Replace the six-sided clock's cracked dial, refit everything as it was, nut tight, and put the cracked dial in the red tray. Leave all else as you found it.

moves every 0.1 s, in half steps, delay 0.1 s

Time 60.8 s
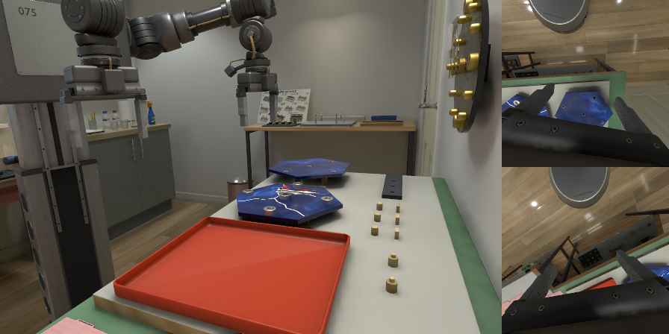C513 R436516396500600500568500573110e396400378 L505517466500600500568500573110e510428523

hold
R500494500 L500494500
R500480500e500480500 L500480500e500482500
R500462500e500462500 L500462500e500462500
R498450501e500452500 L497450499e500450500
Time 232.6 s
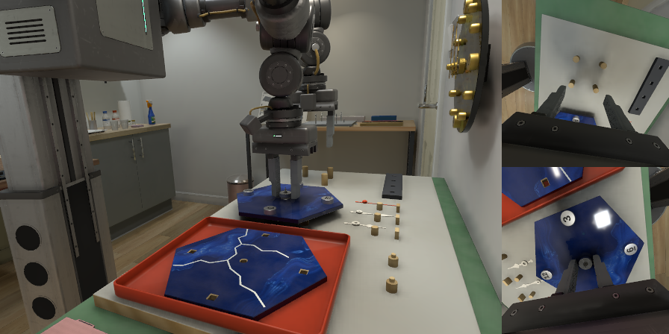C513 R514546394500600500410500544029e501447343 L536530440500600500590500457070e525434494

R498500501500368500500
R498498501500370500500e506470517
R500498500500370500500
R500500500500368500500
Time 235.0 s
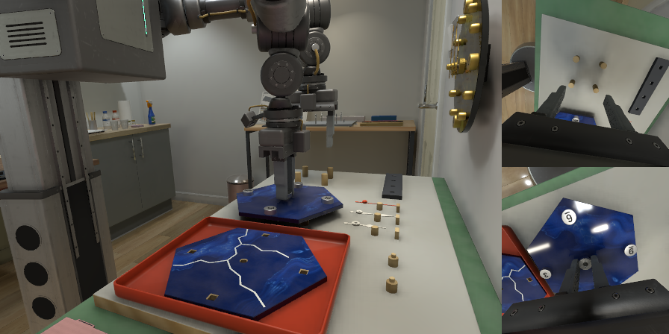C513 R514546394500600500552500586021e503435350 L536530440500600500590500457070e525434494

R500498500500624500500
R500500500500628500500
R500500500500632500500
R500498500499630498500
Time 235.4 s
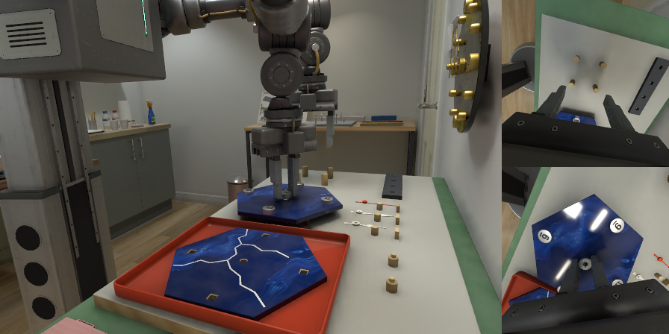C513 R514546394500600500596501527021e503440346 L536530440500600500590500457070e525434494

R500498500499632498500
R500500500500632500500e497520491
R500500500502632499500
R500498500500630500500
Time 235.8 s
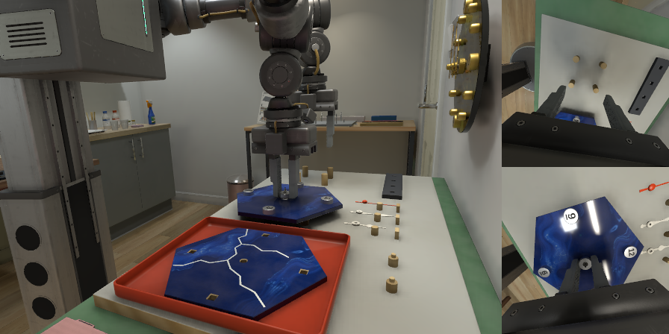C513 R514546394500600500581500442021e502446344 L536530440500600500590500457070e525434494

R500498500500630500500
R500500500500630500500
R500500500499630498500e497510497
R500498500499630498500e499496498
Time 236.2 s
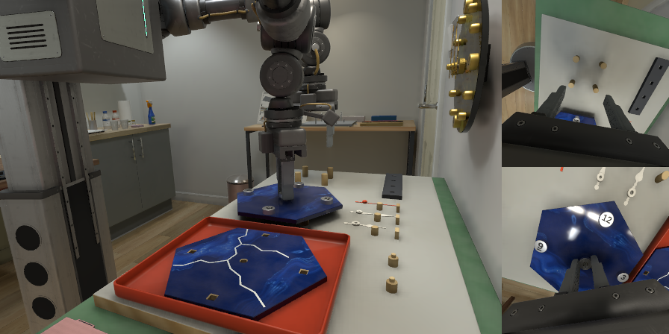C513 R514546394499600500504500400021e501451342 L536530440500600500590500457070e525434494

R501498502500632500500
R501498502500630500500e501498504
R500498500500630500500
R500498500500630500500e501496502
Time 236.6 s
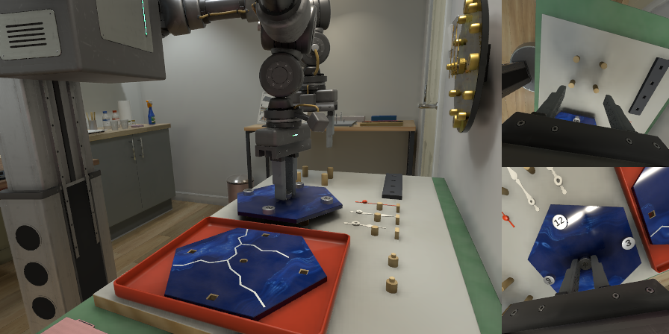C513 R514546394500600500425500434021e500452342 L535530440500600500590500457070e525434494

R500500500500630500500e501498502
R500498500499630498500
R500498500499632498500e501498502
R500500500502632499500e501498502
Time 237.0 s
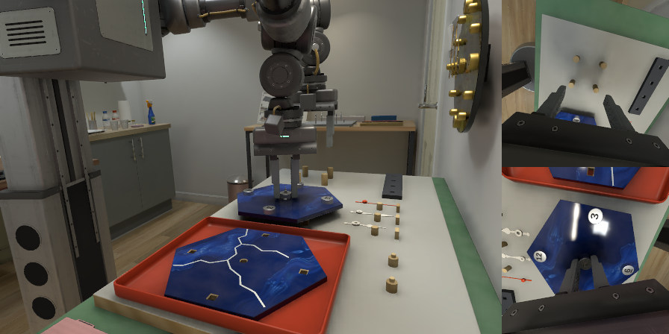C513 R514546394500600500402500518021e500452342 L535530440500600500590500457070e525434493

R500500500502632499500e501492497
R500498500500622500510e501494497
R500498500500580500508
hold
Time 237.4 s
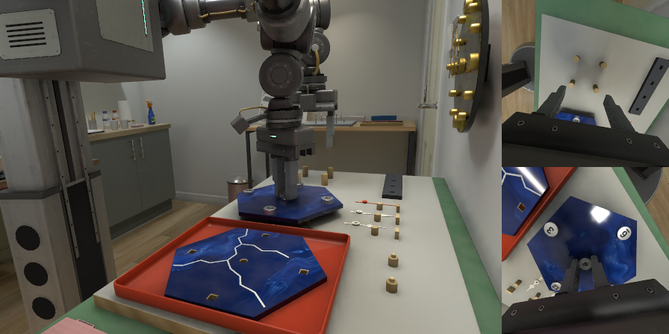C513 R514546394500600500451500587021e500451342 L535530440500600500590500457070e525434494

hold
hold
hold
hold
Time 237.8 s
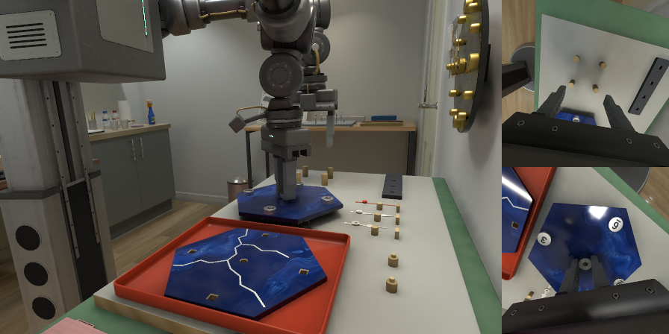C513 R514546394500600500465500594027e500451341 L536530440500600500590500457070e525434494

hold
R500500500500492500500
R500500500500452500500
R500500500500406500500e505476509
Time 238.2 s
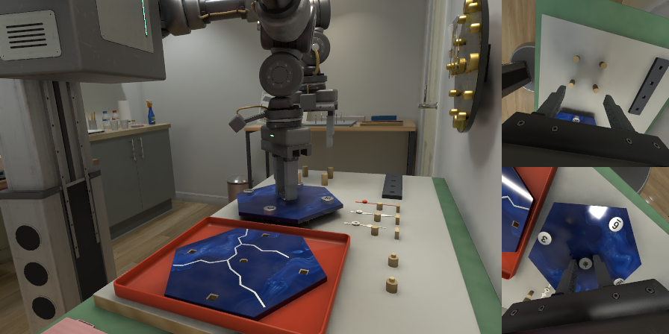C513 R514546394500600500463500593029e500451341 L536530440500600500590500457070e525434494

R498500501498376501500
R500500500499370498500
R498500501500370500500
R500500500500370500500e505472513
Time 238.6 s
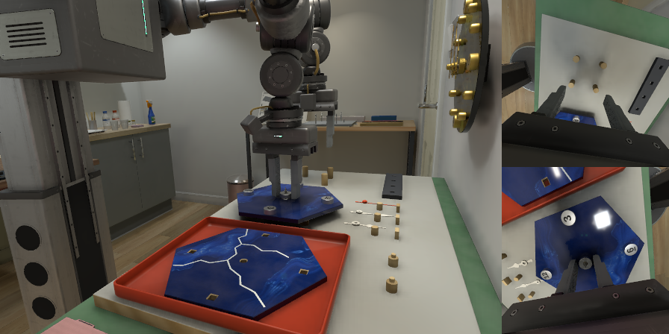C513 R514546394500600500410500543029e502447343 L536530440500600500590500457070e525434494

R500500500498370501500
R500500500500370500500
R498500501500370500500
R500498500500368500500e505470515
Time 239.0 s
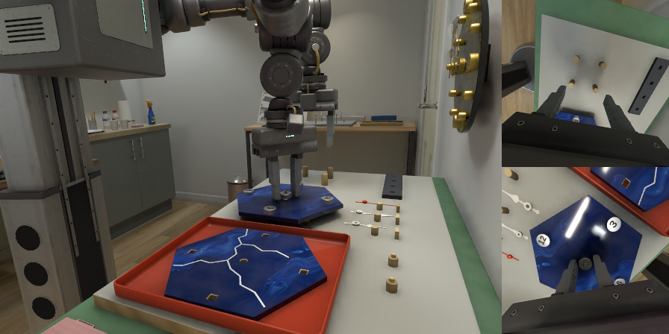C513 R514546394500600500410500457029e503442346 L536530440500600500590500457070e525433493

R500500500500370500500e504480511
R500498500500368500500e502488506
R500496500500368500500e501500496
R499500498500370500500
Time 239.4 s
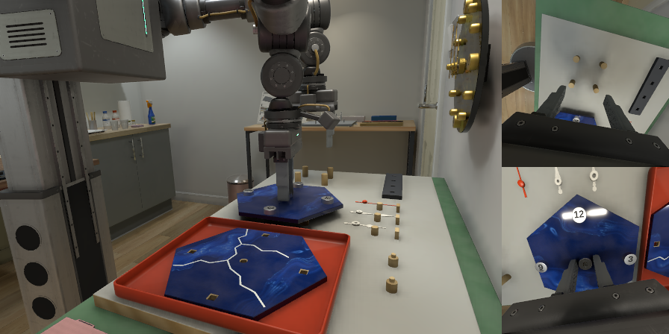C513 R514546394500600500478500402029e503438348 L536530440500600500590500457070e525434494

R499502498500370500500e500500500
R500500500500370500500e500502500
R498500501500368500500e499504498
R500498500500370500500e499502498
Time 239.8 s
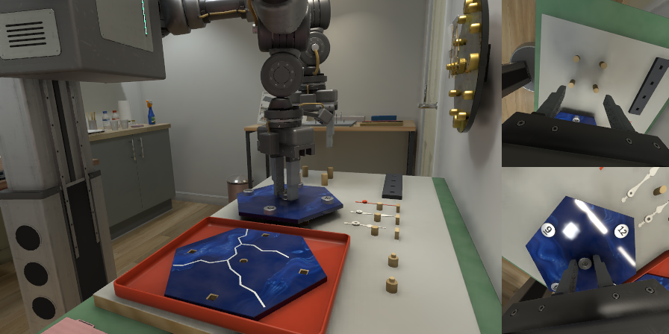C513 R514546394500600500563500422029e503438348 L535530440500600500590500457070e525434494

R500500500500370500500
R500500500500370500500e501498502
R500500500500368500500e501498502
R500500500500368500500e499508496 Le500498500
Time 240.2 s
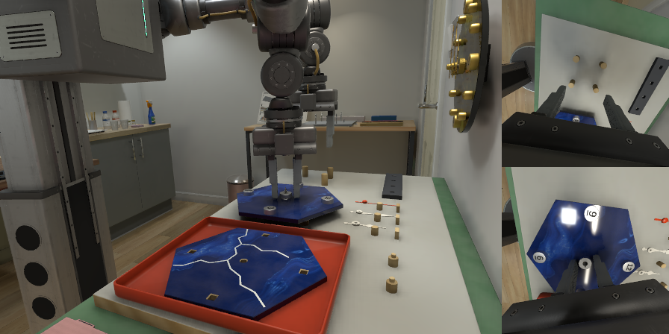C513 R514546394500600500600500500029e503437348 L536530440500600500590500457070e525434494

R500500500500370500500
R500500500500378500471
R500498500500420500500
R498500501500466500500
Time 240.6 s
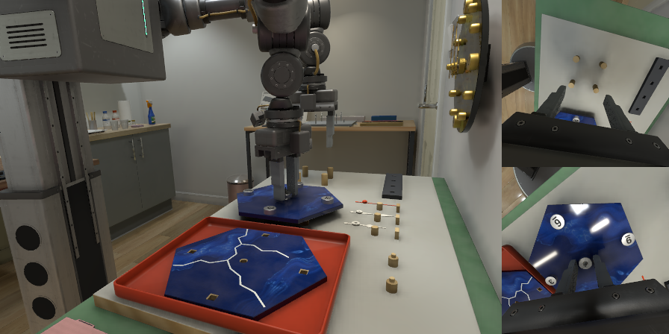C513 R514546394500600500563500578029e503436349 L536530440500600500590500457070e525434494

hold
hold
hold
hold
hold
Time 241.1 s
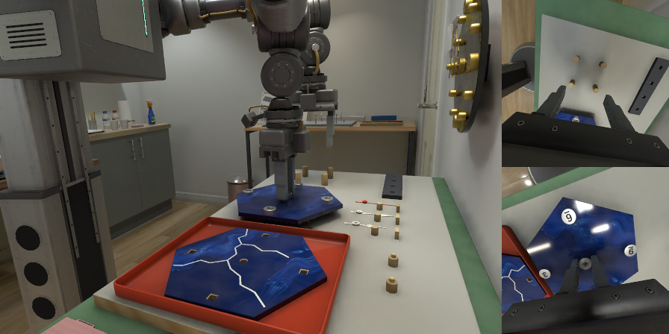C513 R514546394500600500550500586022e503436349 L536530440500600500590500457070e525434494

R500500500500550500500
R500500500500600500500
R500500500500628500500
R500500500500630500500
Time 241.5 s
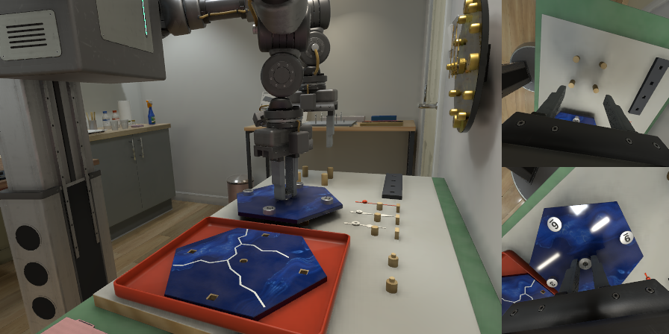C513 R514546394500600500582500558022e503438348 L536530440500600500590500457070e525434494

R500498500500632500500
R501498502500632500500
R501500502500630500500
R500500500499632498500e495524493
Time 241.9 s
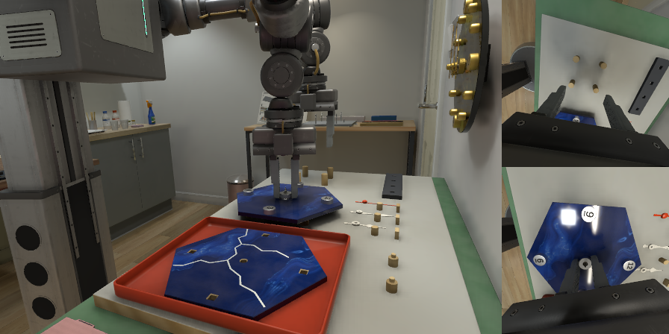C513 R514546394499600500596501472022e502444345 L536530440500600500590500457070e525434494

R500500500499632498500
R500498500500630500500
R500500500502630499500
R500500500500630500500e495522493
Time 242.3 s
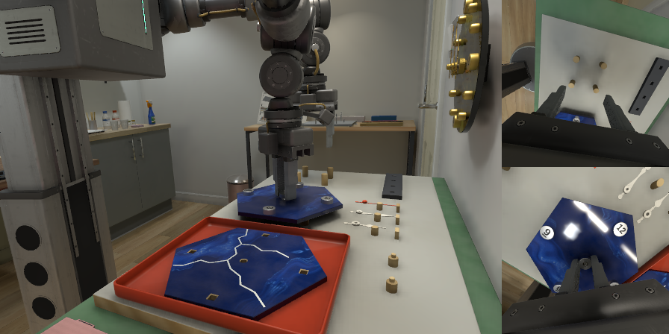C513 R514546394500600500538500408022e501449343 L535530440500600500590500457070e525433493

R500498500500632500500e501504502
R500498500500632500500e501500502
R500498500499632498500e499502498
R500498500500630500500e501498504
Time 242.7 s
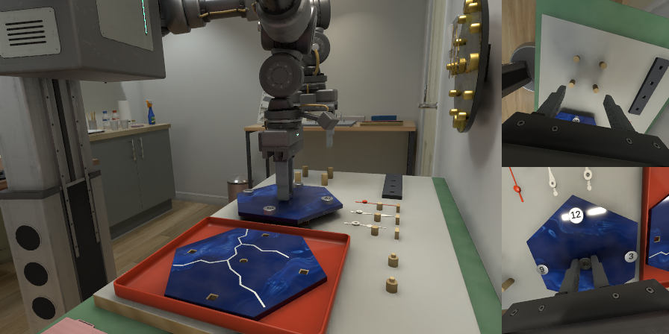C513 R514546394500600500451500413022e500451342 L536530440500600500590500457070e525433493

R500498500500630500500
R500498500500632500500e501498504
R500500500500632500500e503494501
R500498500500630500500
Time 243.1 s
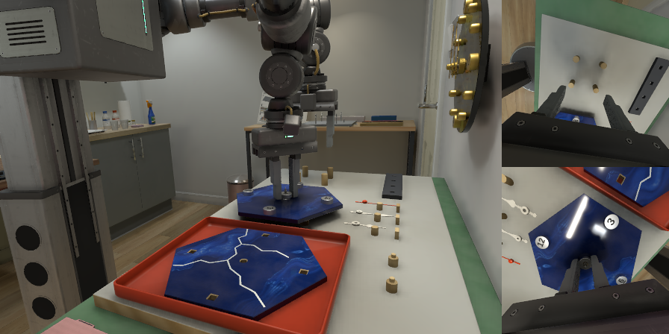C513 R514546394500600500401500485022e500452341 L536530440500600500590500457070e525433493

R500498500500630500500e501500502
R500498500500630500500e499496498
R500498500499630498500e502492506
R500500500499622498510e501498504
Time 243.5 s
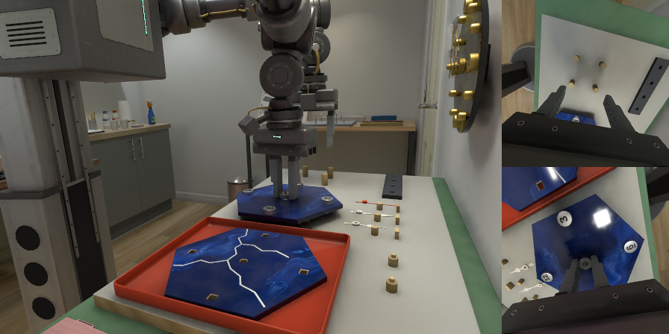C513 R514546394500600500426500568022e500451342 L536530440500600500590500457070e525433493

R500498500500580500508
R500498500500536500500
R500500500
R500502500500492500500
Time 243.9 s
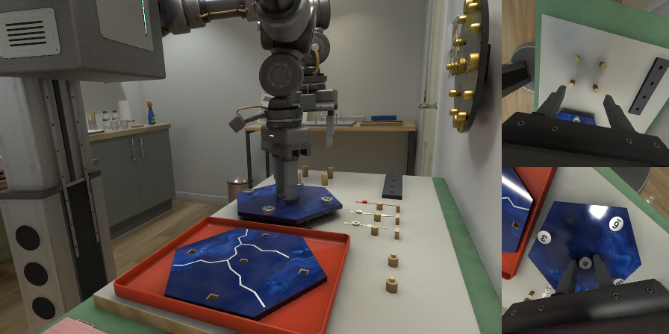C513 R514546394500600500465500594030e500451342 L536530440500600500590500457070e525433493

R500500500500450500500
R500500500500404500500e505480507
R498500501500376500500
R498500501500370500500
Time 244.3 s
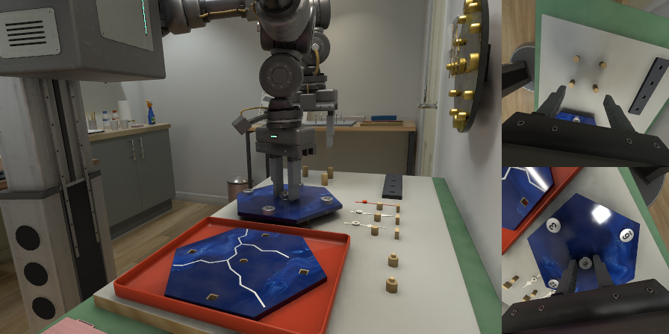C513 R514546394500600500430500571030e501450342 L536530440500600500590500457070e525433493

R500498500500368500500e507472513
R500498500500370500500
R500500500498370501500
R498500501498370501500e505472515 Le501500502
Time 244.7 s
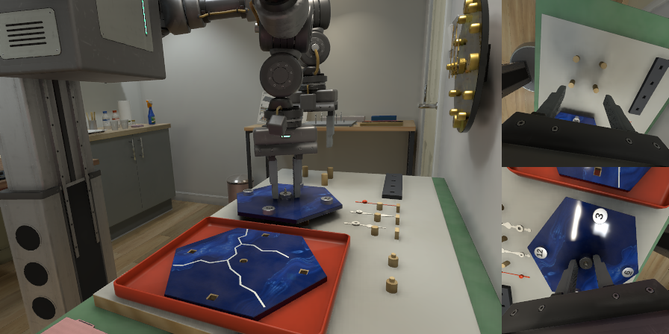C513 R514546394500600500401500489030e502444344 L536530440500600500590500457070e525433493

R500500500500370500500
R500498500500370500500e505468515
R500500500500370500500e503484509
R500500500500370500500
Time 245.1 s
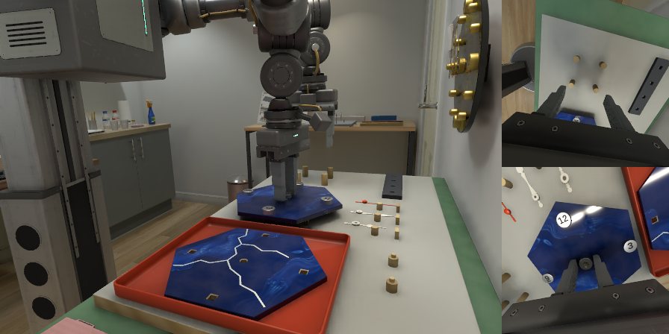C513 R514546394500600500447500415030e503439347 L536530440500600500590500457070e525433493

R498500501500370500500e500500500
R500498500500368500500e501498497
R499500498500370500500e499504496 Le499500498
R500500500500370500500e501500497
